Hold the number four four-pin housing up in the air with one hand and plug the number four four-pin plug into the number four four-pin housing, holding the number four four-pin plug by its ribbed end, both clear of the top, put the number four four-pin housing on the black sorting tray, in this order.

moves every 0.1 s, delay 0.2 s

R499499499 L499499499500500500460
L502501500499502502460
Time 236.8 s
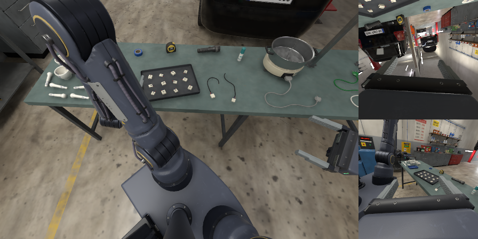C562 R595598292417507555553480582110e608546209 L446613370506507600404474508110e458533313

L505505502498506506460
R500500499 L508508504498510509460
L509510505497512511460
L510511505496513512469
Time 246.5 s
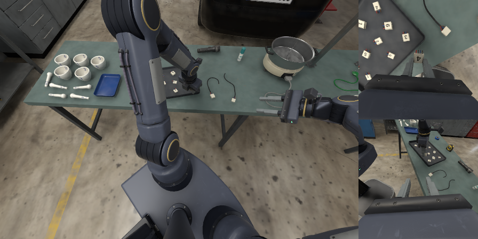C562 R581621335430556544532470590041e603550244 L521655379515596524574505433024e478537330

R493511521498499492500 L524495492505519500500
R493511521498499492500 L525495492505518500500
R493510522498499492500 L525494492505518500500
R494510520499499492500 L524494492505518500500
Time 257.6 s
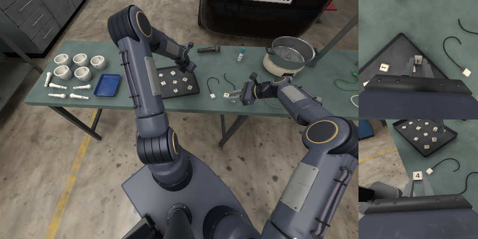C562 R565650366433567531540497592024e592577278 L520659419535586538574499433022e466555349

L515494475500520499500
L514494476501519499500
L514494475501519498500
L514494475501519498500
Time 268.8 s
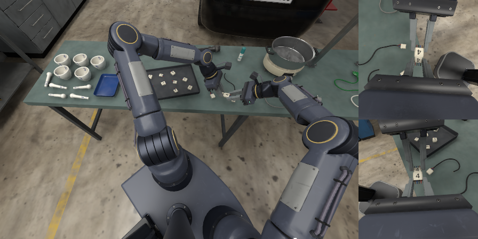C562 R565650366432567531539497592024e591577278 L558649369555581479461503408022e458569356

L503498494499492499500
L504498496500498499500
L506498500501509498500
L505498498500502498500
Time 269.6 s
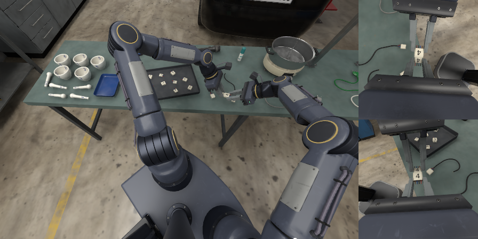C562 R565649366432567531539497592024e592577278 L558648369555581480461503408022e459569356

L503499494499491498500
L502497494500494498500
L503497498500503499500
L505498499500505499500
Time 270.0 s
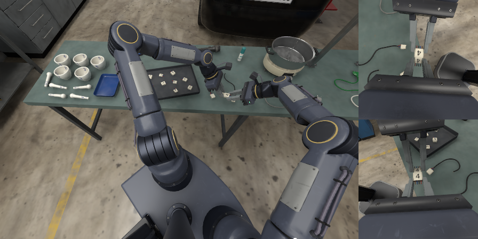C562 R565650366432567530539497592024e591577278 L559649368556581481464503407022e459568355

L504499498
hold
hold
R497499499 L502498498
R499499499500500500500 L501499499500500500500
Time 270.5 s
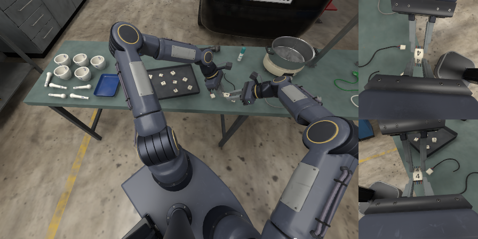C562 R565650366433567531540497592024e591577278 L559649368555581479460503408022e459569356

R501500498 L499500500
R503500498 L498501500
L498501500501500501500
L498500500501500501500
hold
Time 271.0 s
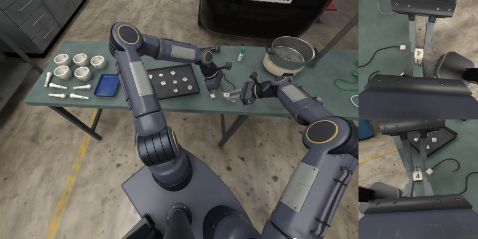C562 R565650366432567531540497592024e591577278 L559649369555580478460503408022e459569356

R503498498500500499500
hold
R501499498 L499499499
R500499498500500500517 L500499499500500500500
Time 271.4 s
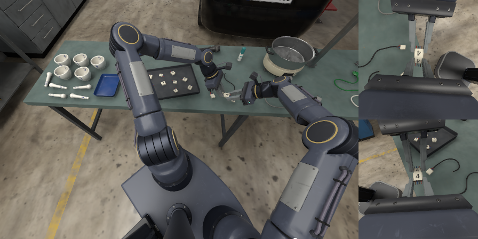C562 R565650366433567531540497592024e591577278 L559649369555581479460503408022e459569356

hold
hold
hold
hold
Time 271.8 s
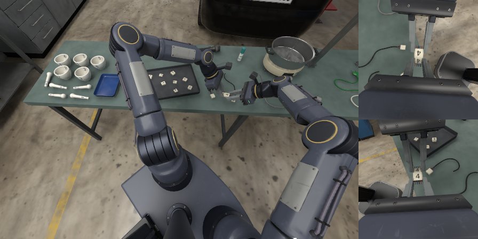C562 R565650366433567531540497592024e591577278 L559649369555581478460503409022e459569356

hold
R502498498
R510489494
R520479490
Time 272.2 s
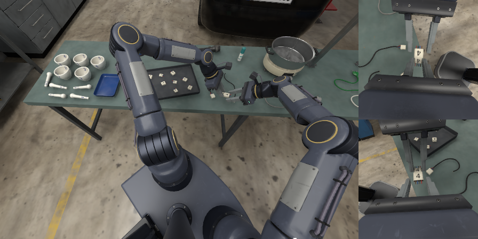C562 R566650366433567531539498592041e591577278 L559649369555581479460503408022e459569356

R524475487 L500499498
R523476488 L497499499
R519480490 L485501503500495501500
R515484492 L470502507500490502500
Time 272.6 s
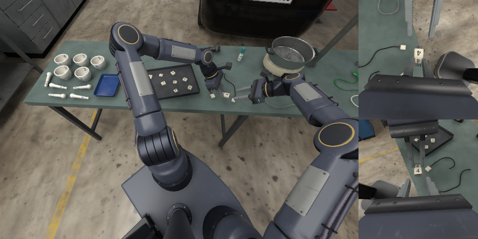C562 R576640361433567531540497592041e595572273 L558649369555581479461503408022e459569356

R507491494 L458502510500486502500e472490481
L452503511499485502500e470489477
L449504512499484502500e472487475
R500499499 L449503513499483502500
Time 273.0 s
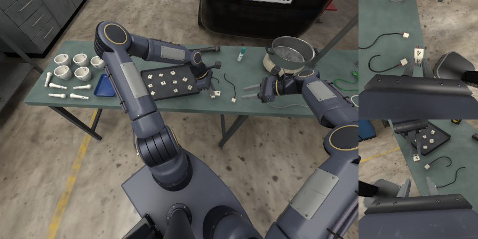C562 R579636360433567531540497592041e596570271 L542650373556582489478502403022e448564348

R500499499501500501500 L449503513499483502500
L450504512499484502500
R500499498500500500500 L450503512500484502500
L449503512500483503500
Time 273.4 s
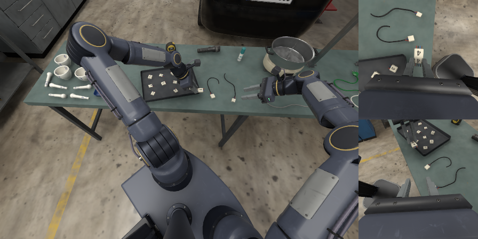C562 R579637360432567531539497592041e597571271 L517653380555584503506500400022e438559336

L449504513499483503500
L449504513499483502500
L448504513500484502500
L449504512500484503500
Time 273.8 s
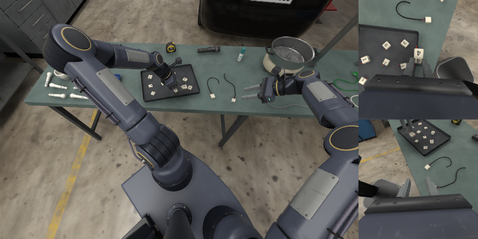C562 R579637360432567531539497592041e597571271 L498654386550585514528499404022e433556327

L452510512499484503500
L459517512499485502500
L477525509500491501500
L493529506500496501500
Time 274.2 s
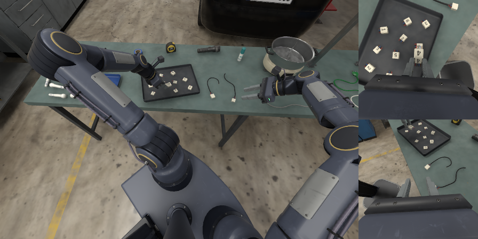C562 R579637360432567531539497592041e597571271 L478659391543587524549499413022e429556323

L503528504
L505524503
L504517501
L503511500
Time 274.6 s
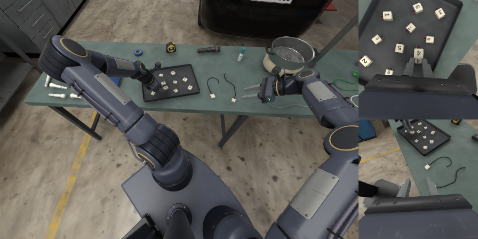C562 R579637360432567531539497592041e597571271 L477672394541588525552499415022e428564330

L501505499
hold
hold
L500499499501500500512
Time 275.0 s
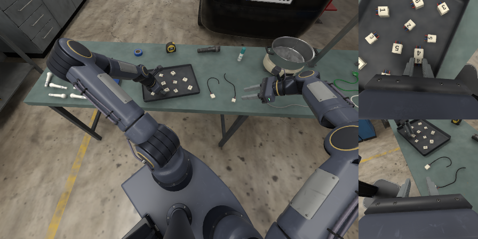C562 R579637360432567531539497592041e597570271 L478675394541588525552500415022e428566332

hold
hold
hold
hold
hold
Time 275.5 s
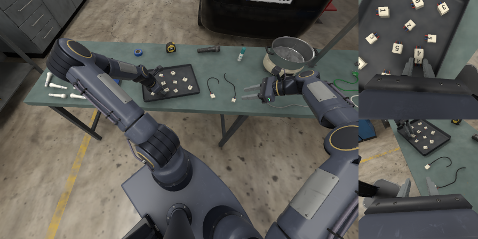C562 R579637360432567531539497592041e597571271 L478674394541587526552500415034e428566332

L499493498
L497482496
L494471495
L492463494
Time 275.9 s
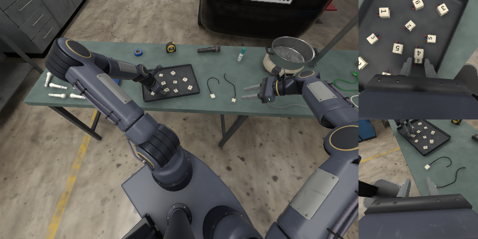C562 R579637360432567531539497592041e597571271 L477671394541587526552500415034e428564329

L491461493500500500526
L492463493e504481477
L493467494
L494473495
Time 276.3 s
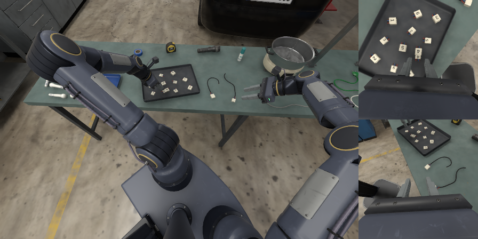C562 R579637360432567531539497592041e597571271 L474656392541588526552501415039e430554320

R500499499 L497482497
L499492498
hold
hold
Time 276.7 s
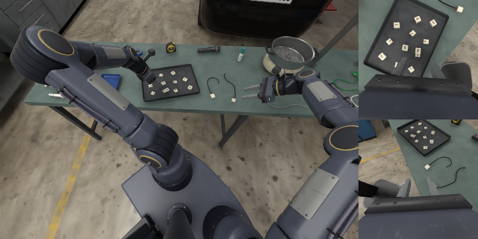C562 R579636360432567531539497592041e597571271 L472648391541588526552501415060e431549315

hold
hold
hold
hold
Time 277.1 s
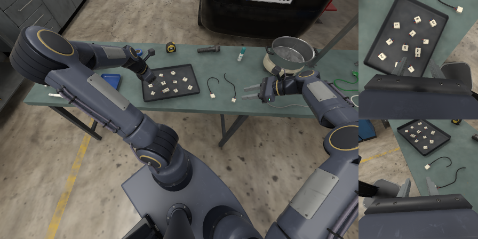C562 R579637360432567531539497592041e597571271 L472648391541587526552500415060e431549315

hold
hold
hold
hold
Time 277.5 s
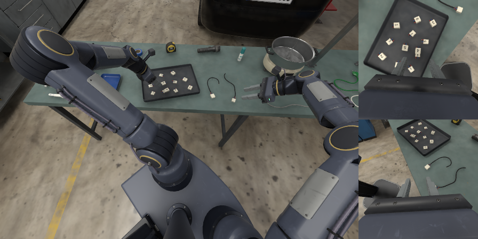C562 R579636360432567531539497592041e597571271 L472648391541587526552500415060e431549315

done
